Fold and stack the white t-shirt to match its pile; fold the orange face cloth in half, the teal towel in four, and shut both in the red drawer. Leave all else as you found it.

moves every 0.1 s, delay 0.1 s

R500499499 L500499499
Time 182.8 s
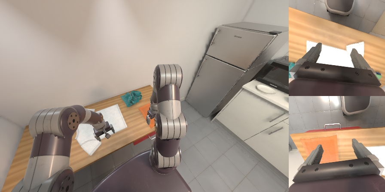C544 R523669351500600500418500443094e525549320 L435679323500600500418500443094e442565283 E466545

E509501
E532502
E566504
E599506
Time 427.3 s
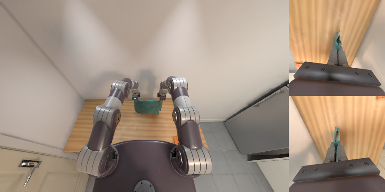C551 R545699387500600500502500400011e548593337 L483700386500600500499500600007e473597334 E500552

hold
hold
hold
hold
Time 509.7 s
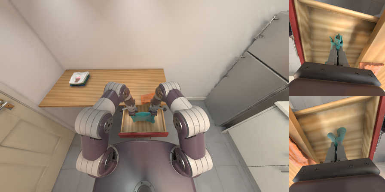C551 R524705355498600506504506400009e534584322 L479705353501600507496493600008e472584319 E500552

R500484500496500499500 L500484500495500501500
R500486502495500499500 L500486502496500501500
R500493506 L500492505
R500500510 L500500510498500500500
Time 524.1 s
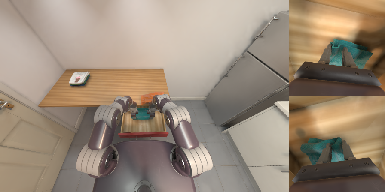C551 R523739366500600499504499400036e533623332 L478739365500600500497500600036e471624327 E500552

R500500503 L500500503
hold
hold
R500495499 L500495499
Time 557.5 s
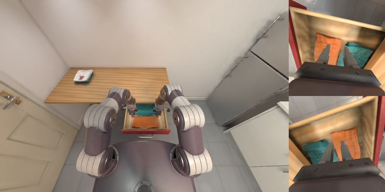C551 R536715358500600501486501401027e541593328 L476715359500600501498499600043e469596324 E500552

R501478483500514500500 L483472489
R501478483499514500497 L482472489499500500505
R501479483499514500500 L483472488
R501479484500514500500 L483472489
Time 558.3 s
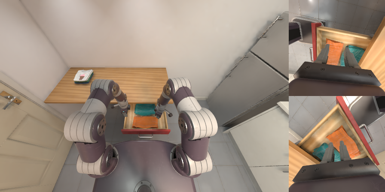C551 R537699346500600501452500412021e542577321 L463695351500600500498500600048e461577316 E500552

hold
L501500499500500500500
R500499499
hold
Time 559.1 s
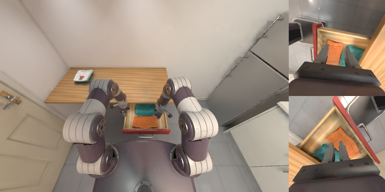C551 R535700343500600500445500417014e540577320 L463695351500600500498500600051e462577316 E500552

R488504476500515500497
R487504474500516500500
R488504473500516500500
R488504474500516500500
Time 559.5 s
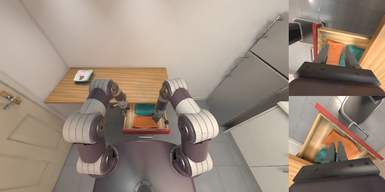C551 R530702332500600500427500432011e535577317 L463695351500600500498500600051e462577316 E500552

R487504474500517500496
R487504474500517500500e487503488 Le500500501
R487505473500517500495
R487507474500517500500 L500499499
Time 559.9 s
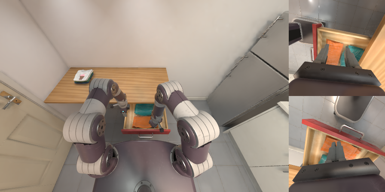C551 R525703323500600500414500449000e530577312 L463694351500600500498500600051e462576316 E500552

R487509476500516500500
R487513478500516500500
R487517478500517500500e484517489
R487520480500517500500e481520495
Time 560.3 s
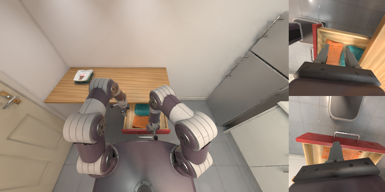C551 R520710313501600500404501472000e522583308 L463694351500600500498500600051e462576316 E500552

R488523483500516501500e481524497 Le500501501
R489526486500516501500
R490529487500515501500
R492536490500509501500
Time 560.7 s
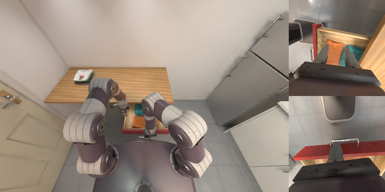C551 R514722306500600500400500497000e514594307 L463694351500600500498500600051e462576316 E500552

R494540494
R496536497500501500500
R498527499
R499515500
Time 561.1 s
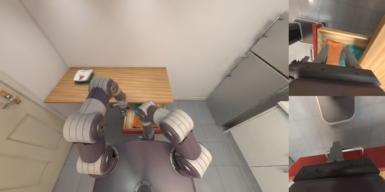C551 R513736305501600500400501499000e510609307 L463694351500600500498500600051e462576316 E500552

hold
hold
hold
hold
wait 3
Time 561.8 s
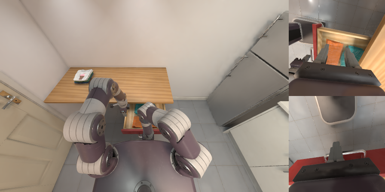C551 R513737305500600500400500498000e510610307 L463694351500600500498500600051e462576316 E500552

hold
Re531501467
Re532502465
Re533502464
R501500500
R501500502
R501499505500499501500
R500499506
R500499506
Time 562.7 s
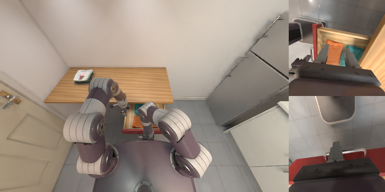C551 R513737307500600500400500498000e511610308 L463694351500600500498500600051e462576316 E500552

R500499508
R500499509
R500499511
R500500513
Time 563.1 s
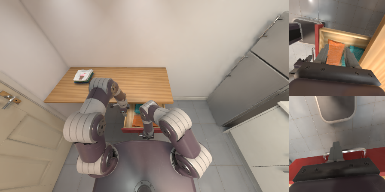C551 R513737311500600500400500498000e513610310 L463694351500600500498500600051e462576316 E500552

R500500517
R500499519
R500499523
R500499525
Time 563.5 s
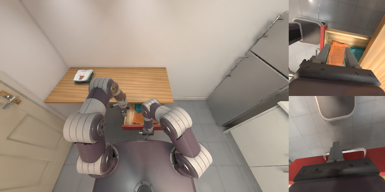C551 R513737319500600500400500498000e516610314 L463694351500600500498500600051e462576316 E500552

R499499527
R499499530
R499499532e504501522
R499499533
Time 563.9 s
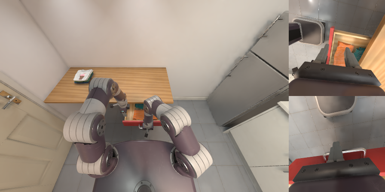C551 R512737333500600500400500498000e517611322 L463694351500600500498500600051e462576316 E500552

R499499534
R499499534
R500499533
R500499532
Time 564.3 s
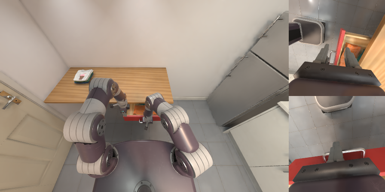C551 R512737345500600499400500498000e521613326 L463694351500600500498500600051e462576316 E500552

R500499532502500501500
R500499531503500501500
R500499530503500501500
R500499529503500501500
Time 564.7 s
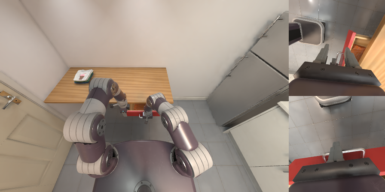C551 R512737358498600502400499498000e524617329 L463694351500600500498500600051e462576316 E500552

R500499527504500501500
R500499524504500501500
R500499521503500501500
R500499519503500501500
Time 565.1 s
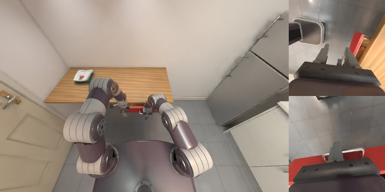C551 R511737369497600506400497498000e526620331 L463694351500600500498500600051e462576316 E500552

R500499517
R500499514502500500500
R500499509
hold
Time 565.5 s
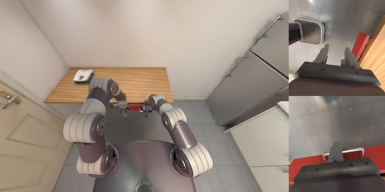C551 R511737375497600508400497498000e527623331 L463694351500600500498500600051e462576316 E500552

hold
hold
hold
R501500501501501501500
R501500503
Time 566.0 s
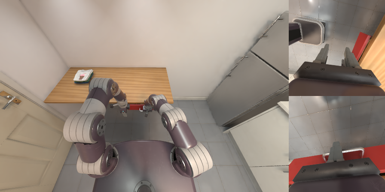C551 R511737375496600509400496498000e527623332 L463694351500600500498500600051e462576316 E500552

R501500504
R501499504501500500500
R501499504
R501499504
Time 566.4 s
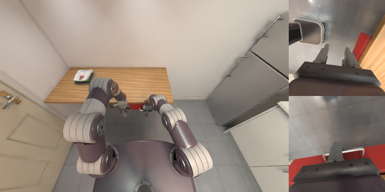C551 R511737377496599510400496498000e528624332 L463694351500600500498500600051e462576316 E500552

R501499503501500500500
R500499503
R500499503
R500499503
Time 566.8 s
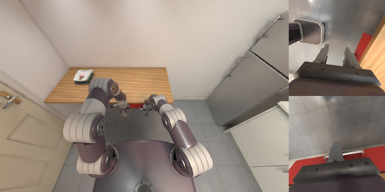C551 R511737379496599510400496498000e528625332 L463694351500600500498500600051e462576316 E500552

R501499503
R501499503501500500500
R500499503
R500499503
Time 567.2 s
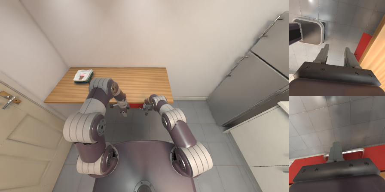C551 R511737380496599511400496498000e528626332 L463694351500600500498500600051e462576316 E500552

R500499503
R500499504501500501500
R500499504
R500499506
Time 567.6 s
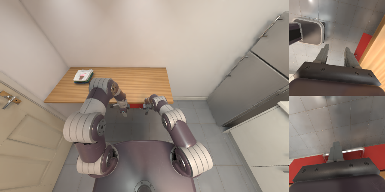C551 R511737381495599511400495498000e529627332 L463694351500600500498500600051e462576316 E500552

R500498507
R500499500500500500500
R500499500501500500500
hold
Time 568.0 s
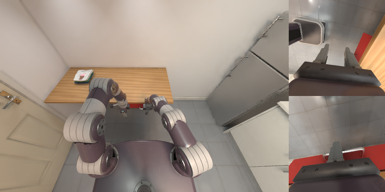C551 R511737381495599510400496498000e528627332 L463694351500600500498500600051e462576316 E500552

hold
hold
hold
R500496492502500500510 L500499499500500500503
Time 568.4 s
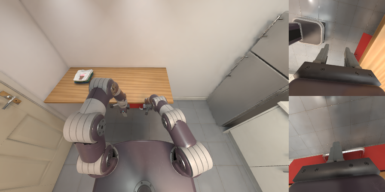C551 R511738381495599511400496498000e528627332 L463694351500600500498500600051e462576316 E500552

R501493482502500500522 L500499499500500500507
R504490471
R507485467499499500511 L501499499500500500506
R513479471498497499500 L501499499
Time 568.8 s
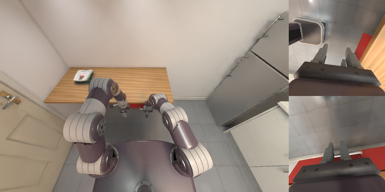C551 R513734371495599513400496497033e527616331 L463694351500600500498500600064e462576316 E500552

R520474479498496499511 L501499499500500500505
R524472483497495499500
R524471484497495499511 L500499499501500500506
R524471484497495498500 L500499499
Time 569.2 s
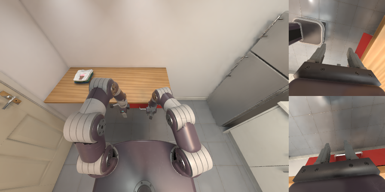C551 R522722364496599510400497491055e532602330 L463694351500600500498500600075e462576316 E500552

R524471484497495498511 L500499499500500500505
R524471484497495498500
R524471484497495499511 L500499500500500500506
R524471484497494499500
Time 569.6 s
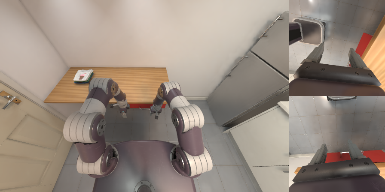C551 R533709357497600506402498483077e539589328 L463694351500600500498500600086e461576316 E500552

R525471484497494498511 L501499499500500500505
R524471484497495498500
R523472485497495498506 L500499499500500500503
R520477487498496499500
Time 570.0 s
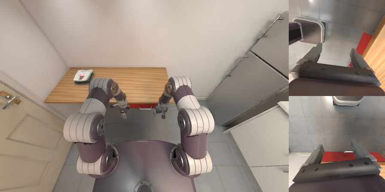C551 R541699352499600503403500476094e545577323 L463694351500600500498500600094e461576316 E500552

R515482490498497499500
R508490495
R503496498
hold
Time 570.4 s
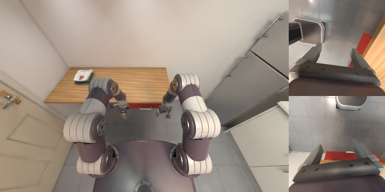C551 R546694349500600502404500473094e548572321 L463694351500600500498500600094e461576316 E500552

hold
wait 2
L500499498
hold
L500499498
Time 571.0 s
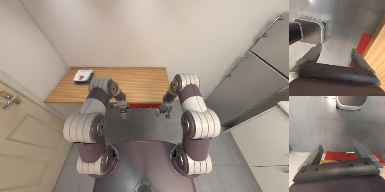C551 R546694349500600501404500473094e548573321 L463694351500600500498500600094e461576316 E500552

hold
hold
hold
hold
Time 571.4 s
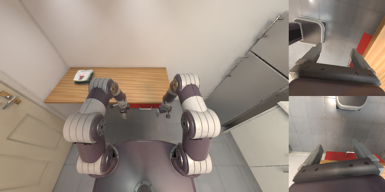C551 R546694349500600501404500473094e548572321 L463694351500600500498500600094e461576316 E500552

hold
hold
hold
hold
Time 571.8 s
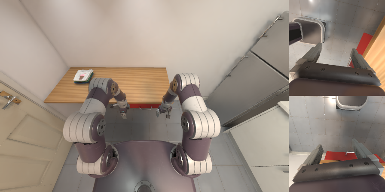C551 R546694349500600501404500473094e548572321 L463694351500600500498500600094e461576316 E500552

done
